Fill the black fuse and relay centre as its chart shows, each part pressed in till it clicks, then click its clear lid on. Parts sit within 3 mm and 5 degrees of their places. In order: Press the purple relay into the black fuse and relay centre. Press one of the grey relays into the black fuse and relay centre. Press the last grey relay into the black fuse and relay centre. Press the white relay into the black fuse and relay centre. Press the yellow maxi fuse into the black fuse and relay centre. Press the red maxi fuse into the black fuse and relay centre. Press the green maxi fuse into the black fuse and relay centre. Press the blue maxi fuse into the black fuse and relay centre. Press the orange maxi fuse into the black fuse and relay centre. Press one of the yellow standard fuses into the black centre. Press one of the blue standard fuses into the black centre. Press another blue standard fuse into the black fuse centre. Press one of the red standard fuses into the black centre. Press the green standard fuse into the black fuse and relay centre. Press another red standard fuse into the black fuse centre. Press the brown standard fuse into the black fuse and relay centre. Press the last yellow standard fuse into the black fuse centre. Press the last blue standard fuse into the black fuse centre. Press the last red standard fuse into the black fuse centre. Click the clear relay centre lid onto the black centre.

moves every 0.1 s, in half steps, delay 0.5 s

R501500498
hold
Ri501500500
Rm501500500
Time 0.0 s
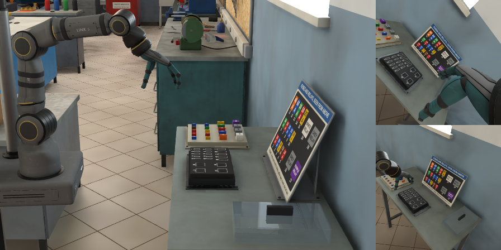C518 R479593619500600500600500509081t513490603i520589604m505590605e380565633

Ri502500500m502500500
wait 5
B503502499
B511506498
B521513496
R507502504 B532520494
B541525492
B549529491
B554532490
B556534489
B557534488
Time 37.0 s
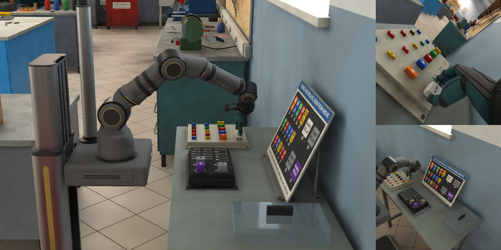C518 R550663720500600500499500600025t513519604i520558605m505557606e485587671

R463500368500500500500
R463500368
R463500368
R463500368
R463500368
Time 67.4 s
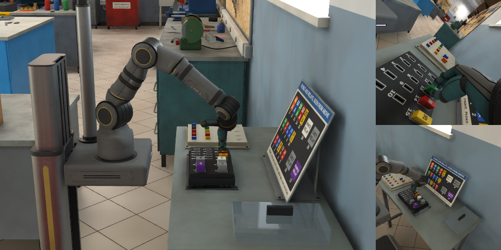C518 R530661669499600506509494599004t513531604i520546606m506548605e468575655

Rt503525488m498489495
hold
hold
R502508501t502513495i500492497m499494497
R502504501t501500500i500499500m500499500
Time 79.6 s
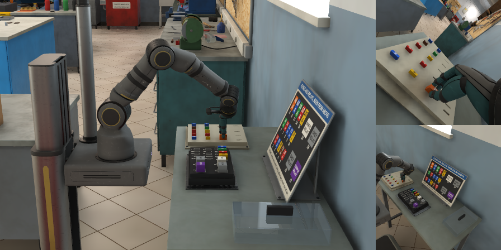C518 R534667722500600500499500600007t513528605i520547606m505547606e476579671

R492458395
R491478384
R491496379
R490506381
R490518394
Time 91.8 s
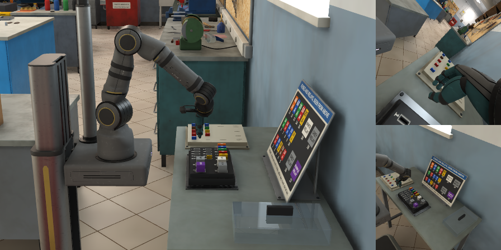C518 R509658703499600502500498600016t513525605i520554605m505553605e450566670

R500530504501500498500
hold
hold
hold
hold
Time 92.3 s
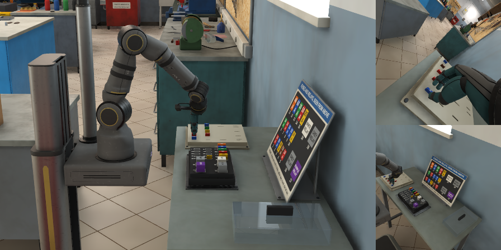C518 R506665721499600500500500600016t513525605i520554605m505553605e454567672

hold
R501500498t500506500i500496500m500495500
R501502498
Rt500506500i500496500
Rt500506500i500496500m500495500
Rt500505500i500496500m500495500
R501496498t500505500i500496500m500495500
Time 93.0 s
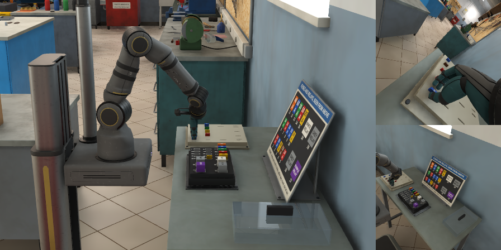C518 R506669722500600500500500600016t513525605i520554605m505553605e457568671

R501484498t500500499i500495500m500501499
R502466496t500506498i500499500m500498499
R505446480t501511496i499498499m499496498
R509436460t502516495i499497498m499493497
R516444428i498495498m499493497
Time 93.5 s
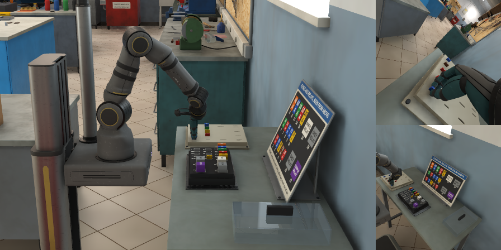C518 R506669722500600500500500600003t513532605i520548605m506547606e457568671

R524460402t501513495i499494497
R529480383
R530492377i499493497
R531498375
R528500376
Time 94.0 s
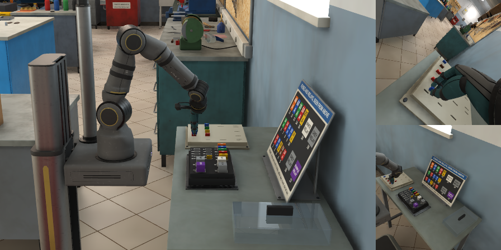C518 R506661719500600500500500600001t513533605i520547606m505547606e451566672

R530502377
R529504378
R527510388
R523516404
R515524434
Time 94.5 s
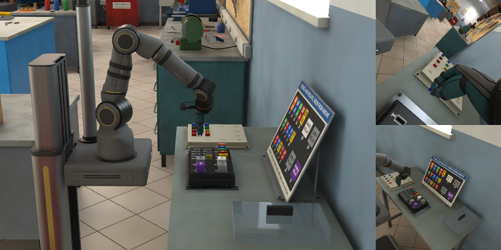C518 R512656695500600501500499600000t513534605i520547605m505547606e449566669

R510528462
R504522484
R503512495498500499500
hold
hold
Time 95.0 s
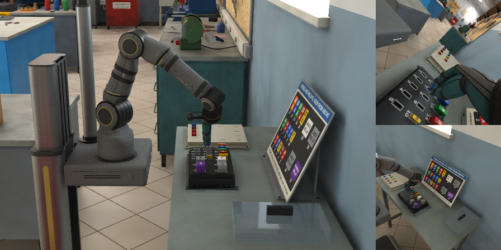C518 R517657670500600501500499600000t513534605i520547605m505547606e457569661

hold
R502500496507496499500
R501502494514494498500
R501506494514496498500
R500510496509498500500
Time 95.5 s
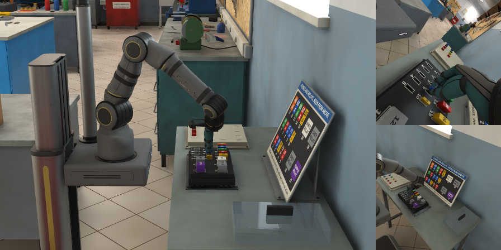C518 R519661665500600500500500600000t513534605i520547605m505547606e460571658

R501510498
R500508500
hold
R500504500
hold
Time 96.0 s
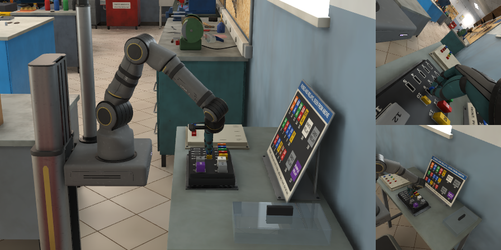C518 R519662664501600507497493600000t513534605i520547605m505547606e462572656

hold
R501504498t501518493i498491497m500490495
R501508498t502520492i498490496m499489494
R501510498m499489494
R500514500t502520491
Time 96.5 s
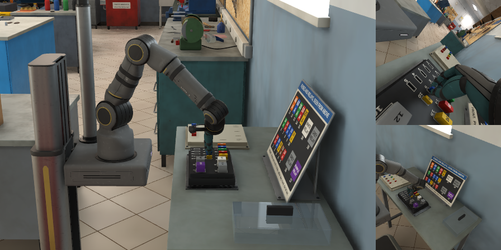C518 R519663664501600507497493600000t513534605i520547605m505547606e463572656

R502518501
R502520501
hold
hold
hold
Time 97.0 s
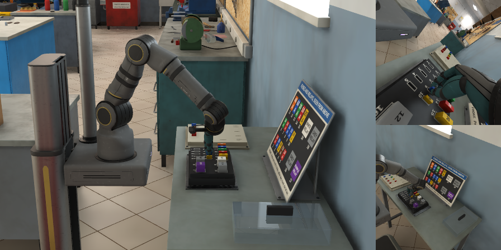C518 R519663664501600508497492600000t513534605i520546605m504546605e463572655

R501506498t501511496i499495498m500495498
R501502498t500501500i500499500m500499500
R501500498t500499500i500501500m500501500
R500500500t500498500i500502500m500501500
R500494500t500498500i500502500m500502500
R501486503t500498500i500503500m500503500
R501472512t500497500i500503500m500504500
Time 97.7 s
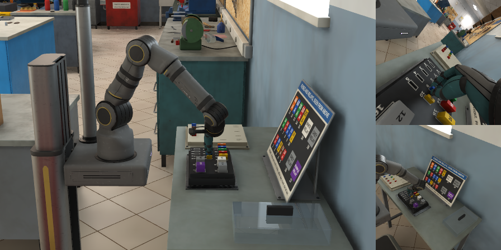C518 R519665664501600508497493600000t513534605i521546605m505546605e463573655

R500464527497500501500t500496500m500502500
R500470558i500501500m500501500
R499482591i499501500m500501500
R501492614t500497499i499502500m500502500
R500496625498502499500
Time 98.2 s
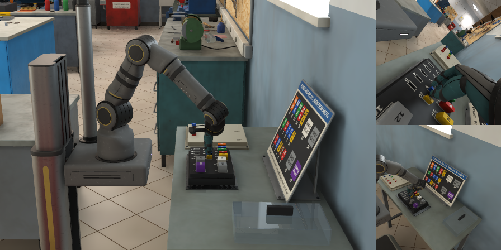C518 R519663664501600507497493600007t512530605i521550605m505549605e463573655

R501498628t500498500m500502500
R500500630498502499500
R500500630
R500500630497500501500
R500498630
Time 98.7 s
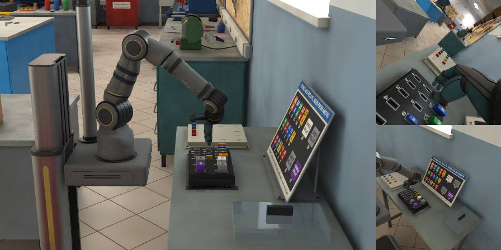C518 R519658681500600506497494600014t512526604i520552605m505552605e459570661

R500500630
R500500630
R498500629500502500500
R500498630498502499500
R501498628
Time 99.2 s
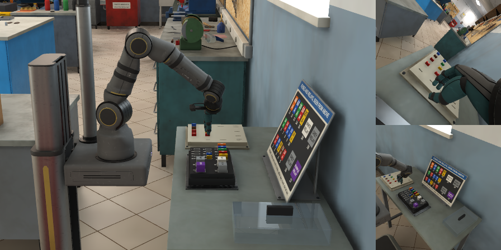C518 R519658710500600503498497600016t512525605i520553605m505554605e459569668

R501502628
R501510623
R501526606498502499500
R502544581
R504550547
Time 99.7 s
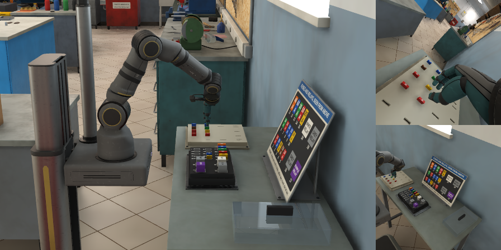C518 R519658739499600502499498600016t512525605i520553605m505554605e465572674

R504546520
R503530504
R501514498498500499500
hold
hold
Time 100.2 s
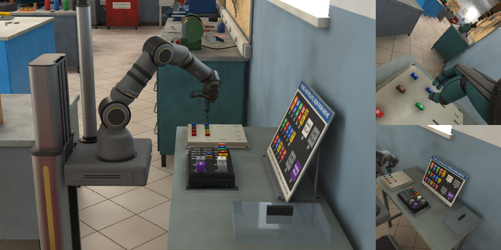C518 R519663762499600500499500600016t512525605i520553605m505554605e474579685

hold
hold
hold
hold
R500498496
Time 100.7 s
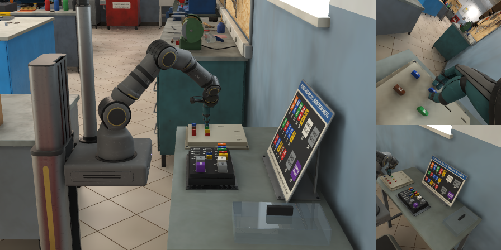C518 R519669764500600499499501600016t512525605i520553605m505554605e477582688

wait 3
R501500498t500504500i500498500m500497500
R501502498502500501500t500506500i500496500m500495500
Rt500506500m500495500
Rt500506500i500496500m500495500
Rt500506500i500496500m500495500
R501496498t500506500i500496500m500495500
R501484498t500501499i500495500m500500499
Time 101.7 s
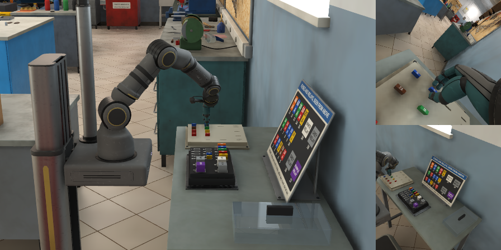C518 R519669763500600499499501600014t512526605i520552605m505552605e476582688

R501466494t501505498i500499500m500498499
R500446478t501510496i499498498m500496497
R500434455t502515495i499497498m499493497
R500442424i499495498
R500460397
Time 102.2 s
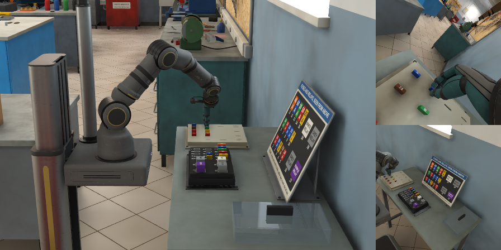C518 R519669763500600500499500600003t512532606i520547606m505547606e477582688

R500480379
R502492371e453470459
R500498370m500493497
R500500370
R500500370
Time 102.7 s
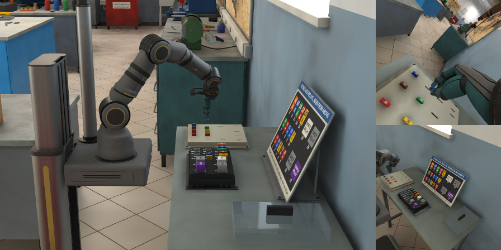C518 R519658755500600500499500600001t513534605i520548605m505547605e471576683

R501500369
R501500369
R501500369
R502500369
R500502370
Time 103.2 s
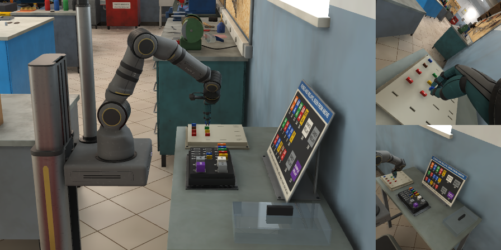C518 R519656727500600501500499600001t513534605i520547605m505547605e461570674

R500502370
R501502373
R501508382i498494498
R501518400
R501526431
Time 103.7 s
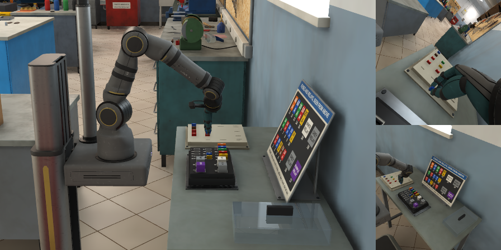C518 R519656699500600501500499600001t513534605i520547605m505547605e456568668

R500530460
R502522483
R501512494
hold
hold
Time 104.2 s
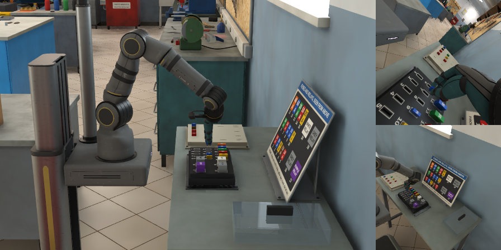C518 R518658674500600501499499600001t513534605i520547605m505547605e457569663

Rt500512495i499494497
hold
hold
hold
hold
hold
